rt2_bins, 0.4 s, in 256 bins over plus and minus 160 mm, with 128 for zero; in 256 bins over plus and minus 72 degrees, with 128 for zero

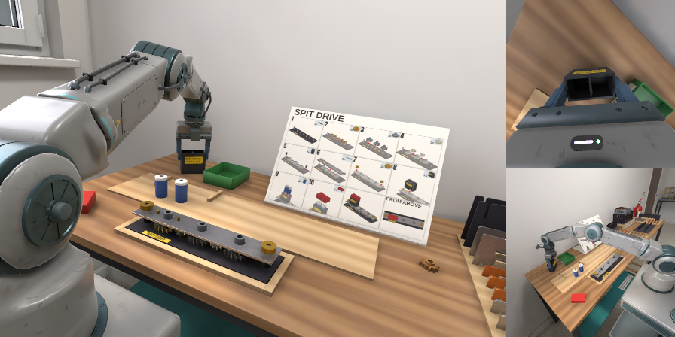R 751 284 909, 13 11 -98, 69 -73 1, 82. Base. Camera -69 -311 1220, 87 38 -32, 43 -90 9

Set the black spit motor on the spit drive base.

0 119 123 172 128 128 125 89 128 128 128
